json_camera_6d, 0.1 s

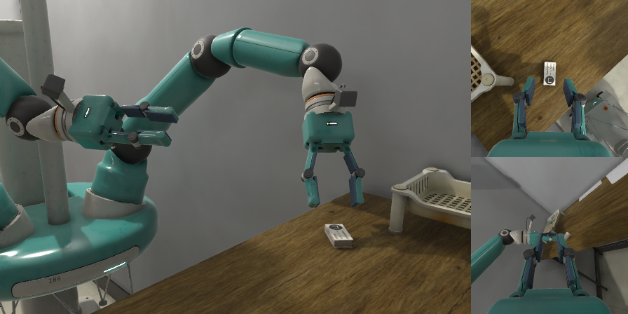R -104 -43 568, 95 8 -29, -21 88 -43, 26. L 149 61 598, 2 94 -35, -100 1 -4, 52. Camera 260, 0 -97 -25
{"right": {"position": [-0.104, -0.043, 0.568], "rotation": [-0.225, -0.471, -0.853, -0.206, 0.878, -0.431], "gripper": 0.026}, "left": {"position": [0.149, 0.061, 0.598], "rotation": [0.032, -0.351, -0.936, -0.999, 0.008, -0.037], "gripper": 0.052}}

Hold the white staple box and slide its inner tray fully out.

{"right": {"position": [-0.104, -0.043, 0.568], "rotation": [-0.225, -0.471, -0.853, -0.206, 0.878, -0.431], "gripper": 0.026}, "left": {"position": [0.149, 0.082, 0.590], "rotation": [0.032, -0.351, -0.936, -0.999, 0.008, -0.037], "gripper": 0.044}}
